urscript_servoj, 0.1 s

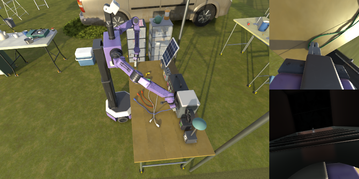R joints 90 64 46 52 -38 -42 -14, 552 -633 52, 37 -3 -93, -7 -100 0, 24. L joints 113 22 15 124 -35 -6 -6, 290 140 17, -18 -37 -91, -50 -76 41, 2. Torso joints 820. Base. Camera 116 -1278 1154, 6 66 -75, 99 -15 -4
servoj([1.5737, 1.1193, 0.8031, 0.9082, -0.6606, -0.7385, -0.2393]) # right
rq_move(190) # right
servoj([1.9742, 0.3894, 0.2587, 2.1699, -0.6061, -0.1128, -0.1049]) # left
rq_move(251) # left
set_torso([0.820])
set_base([0.000, 0.000, 0.0000])

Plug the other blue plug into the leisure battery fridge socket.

servoj([1.7532, 1.2411, 0.7315, 1.0949, -0.8067, -0.7601, -0.1855]) # right
servoj([1.9750, 0.3878, 0.2576, 2.1720, -0.6070, -0.1093, -0.1052]) # left
rq_move(239) # left
set_base([0.000, 0.000, 0.0001])
